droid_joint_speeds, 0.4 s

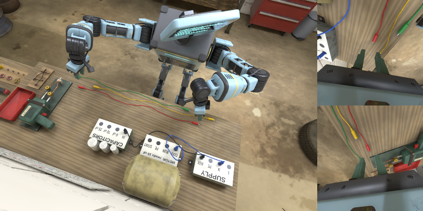R joints 156 55 -99 82 -91 113 -63, 546 -453 1056, 7 -26 -96, 99 -7 10, 29. L joints 153 34 -100 94 -79 107 -24, 535 224 1013, 8 30 -95, -98 -14 -13, 29. Torso joints 300. Base. Camera 956 83 1777, -46 -9 -88, -32 95 7

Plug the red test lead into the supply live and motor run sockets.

[-0.20, 0.20, -0.23, 0.24, -0.33, -0.19, -0.23, 0.74, -0.05, -0.18, -0.23, 0.00, 0.01, 0.02, -0.23, 0.74, 0.000, 0.000, 0.000, 0.000]
